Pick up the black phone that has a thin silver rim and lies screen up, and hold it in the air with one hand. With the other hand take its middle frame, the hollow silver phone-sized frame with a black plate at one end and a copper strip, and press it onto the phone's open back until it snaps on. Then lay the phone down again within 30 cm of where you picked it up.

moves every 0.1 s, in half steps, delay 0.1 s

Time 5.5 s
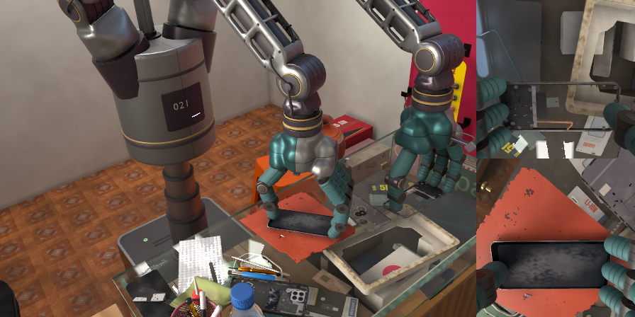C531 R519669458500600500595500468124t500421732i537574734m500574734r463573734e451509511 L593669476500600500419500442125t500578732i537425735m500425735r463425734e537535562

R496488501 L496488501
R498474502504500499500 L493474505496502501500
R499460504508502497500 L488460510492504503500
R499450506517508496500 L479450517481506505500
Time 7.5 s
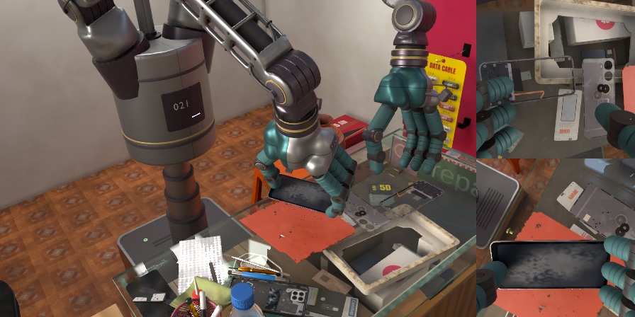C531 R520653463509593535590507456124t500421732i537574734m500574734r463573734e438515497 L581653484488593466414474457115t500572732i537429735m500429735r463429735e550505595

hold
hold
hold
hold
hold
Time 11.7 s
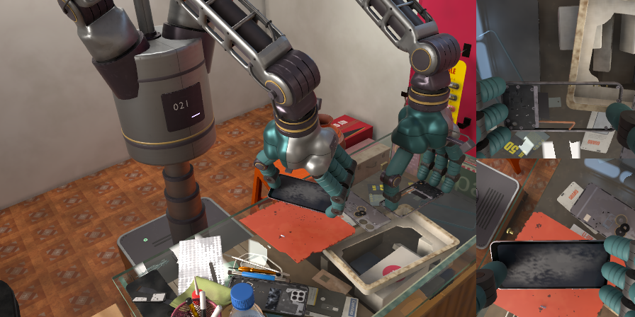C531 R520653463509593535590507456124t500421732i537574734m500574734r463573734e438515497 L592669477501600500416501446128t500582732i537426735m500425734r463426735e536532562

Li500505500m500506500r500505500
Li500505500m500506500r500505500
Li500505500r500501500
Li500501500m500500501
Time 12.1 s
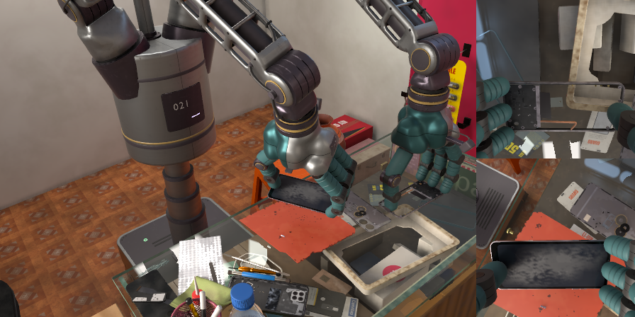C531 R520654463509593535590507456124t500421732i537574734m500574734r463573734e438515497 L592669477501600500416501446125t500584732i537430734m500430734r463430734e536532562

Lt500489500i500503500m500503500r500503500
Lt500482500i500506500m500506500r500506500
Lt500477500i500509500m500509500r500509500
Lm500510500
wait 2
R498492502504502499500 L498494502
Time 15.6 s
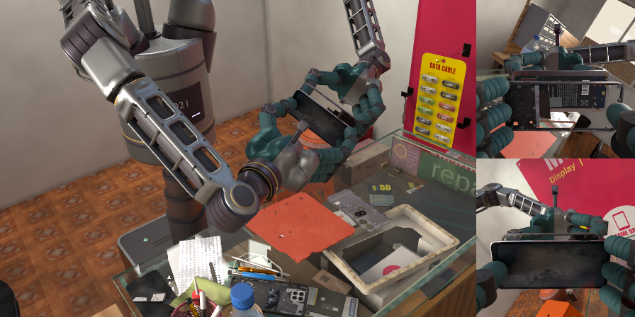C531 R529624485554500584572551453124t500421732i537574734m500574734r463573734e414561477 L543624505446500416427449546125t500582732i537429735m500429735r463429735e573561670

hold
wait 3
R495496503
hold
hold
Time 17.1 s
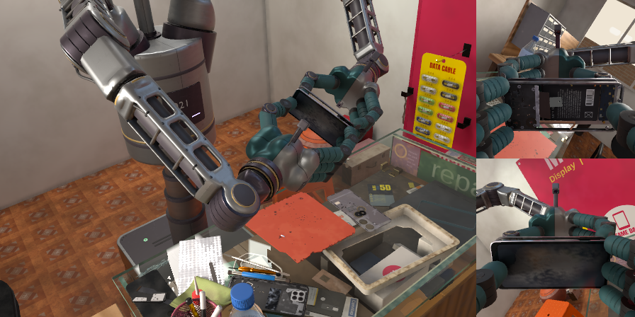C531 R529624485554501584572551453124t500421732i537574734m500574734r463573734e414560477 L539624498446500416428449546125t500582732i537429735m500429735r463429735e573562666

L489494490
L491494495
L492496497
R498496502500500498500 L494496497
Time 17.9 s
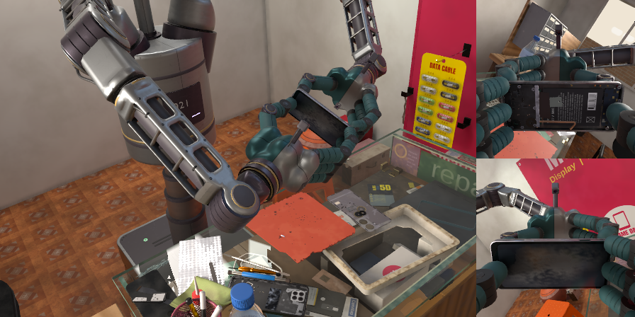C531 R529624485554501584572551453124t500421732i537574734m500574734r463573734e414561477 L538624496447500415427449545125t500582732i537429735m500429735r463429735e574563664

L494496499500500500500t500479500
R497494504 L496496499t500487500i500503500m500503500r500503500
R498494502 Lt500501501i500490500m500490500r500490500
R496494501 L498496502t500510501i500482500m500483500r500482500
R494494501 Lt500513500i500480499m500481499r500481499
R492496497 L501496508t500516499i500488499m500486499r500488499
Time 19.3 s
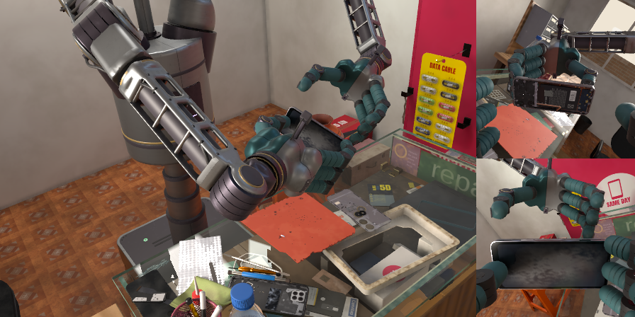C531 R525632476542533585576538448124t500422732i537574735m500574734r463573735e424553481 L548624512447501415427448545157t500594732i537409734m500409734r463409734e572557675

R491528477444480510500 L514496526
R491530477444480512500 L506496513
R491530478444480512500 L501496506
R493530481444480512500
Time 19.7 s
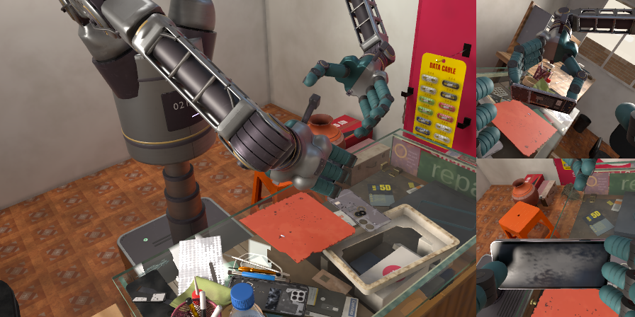C531 R523641470526566570582523448124t500422732i537574735m500574734r463573735e430536486 L551624517447500415427449545157t500594732i537409734m500409734r463409734e571556677

R491530480444480512500
R491530480444480510500
R491530480444480510500
R490532482444480512500
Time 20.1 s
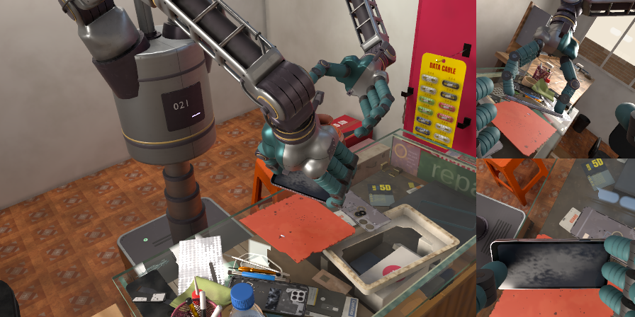C531 R522649465514587546588511453124t500422732i537574735m500574734r463573735e435521493 L551624517447500415427449546157t500594732i537409734m500409734r463409734e571556677

R490534484446482510500
R492538487452484509500
R492542489460486508500
R495544493475490506500
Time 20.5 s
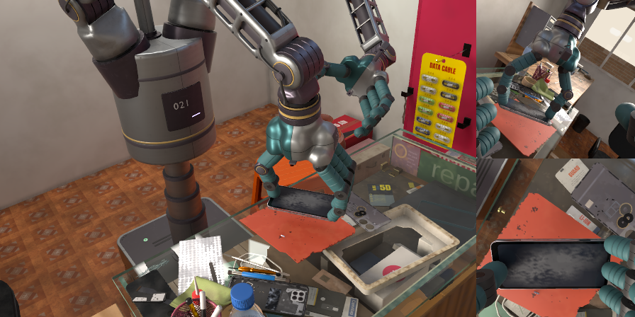C531 R520658460504599513593501463124t500422732i537574735m500574734r463573735e443506505 L551624517447500415427449546157t500594732i537409734m500409734r463409734e571556677

R496542497486494502500
R496532499494498501500
R496522501
R496510499 L496496501
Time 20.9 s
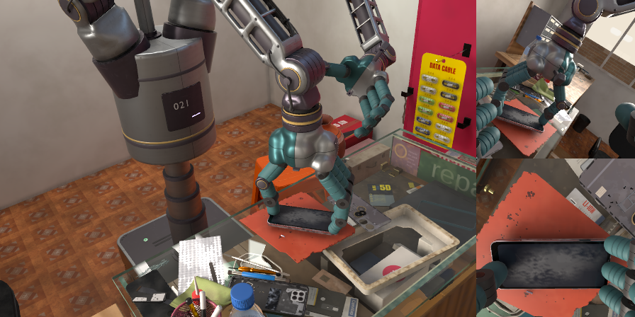C531 R519668459500600500595500467124t500421732i537574735m500574734r463573735e450508510 L551624517447500415427449545157t500594732i537409734m500409734r463409734e571556677

R496504501
hold
hold
hold
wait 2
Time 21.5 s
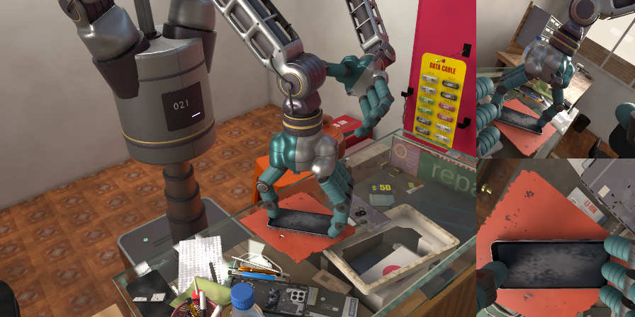C531 R519669459500600500594500467124t500421732i537574735m500574734r463573735e450509510 L551624517447500415427449545157t500594732i537409734m500409734r463409734e571556677

hold
L496496499
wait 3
Rt500515500i500492500m500492500r500492500
Rt500504501i500501501m500501501r500501501
R498496502t500491500i500511500m500511500r500511500
R498494500t500486500i500514500m500514500r500515500
R498488500t500484499i500513499m500513499r500514499
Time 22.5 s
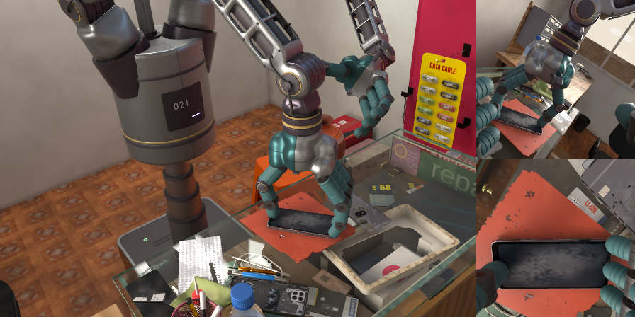C531 R519669459500600500594500467131t500420732i537579735m500579735r463579735e450508510 L551624517447500415427449545157t500594732i537409734m500409734r463409734e571556677

R496476499t500487499r500507499
R496450501t500496500i500502500m500502500r500502500
R496424501t500501500
R498406502
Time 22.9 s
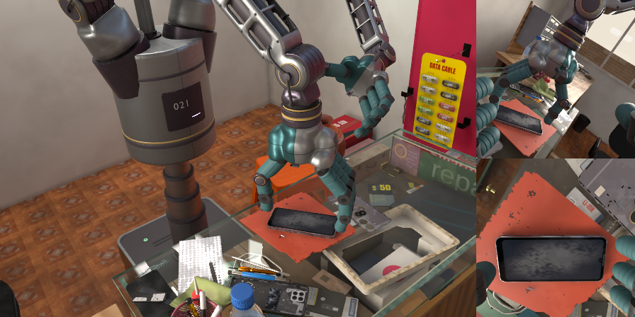C531 R519660459501600500594499467153t500407732i537588735m500588734r463589735e447502512 L551624517447500415427449546157t500594732i537409734m500409734r463409734e571556677

R498404502t500502500
R498426502
R496454501e503492510
R496480499
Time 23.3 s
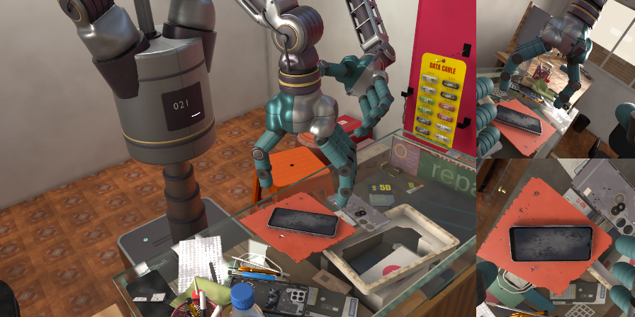C531 R519645459501600500594499467151t500409732i537588735m500588735r463589735e444493515 L551624517447500415427449545157t500594732i537409734m500409734r463409734e571556677

hold
hold
hold
hold
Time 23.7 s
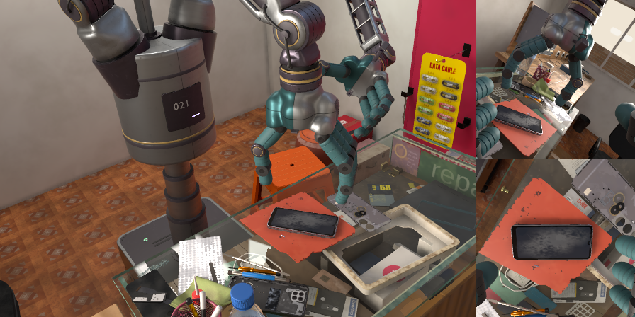C531 R519644458501600500594500467151t500409732i537588735m500588735r463589735e444494515 L551624517447500415427449545157t500594732i537409734m500409734r463409734e571556677

hold
hold
hold
hold
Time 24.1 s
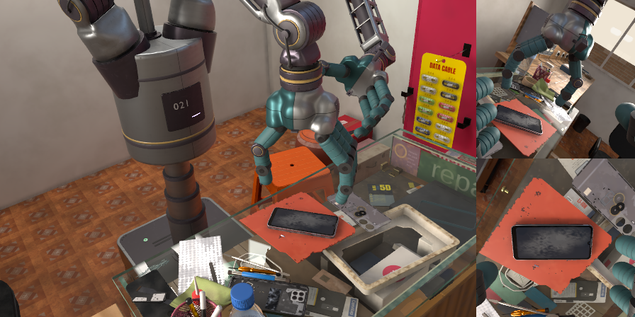C531 R519644459501600500594500467151t500409732i537588735m500588735r463589735e444494515 L551624517447500415427449545157t500594732i537409734m500409734r463409734e571556677

hold
hold
hold
hold
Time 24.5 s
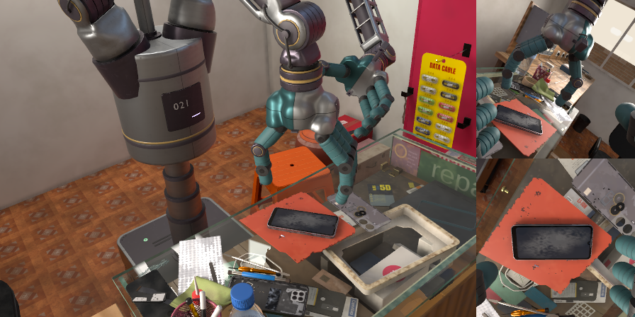C531 R519644459501600500594500467151t500409732i537588735m500588735r463589735e444494515 L551624517447500415427449545157t500594732i537409734m500409734r463409734e571556677

done
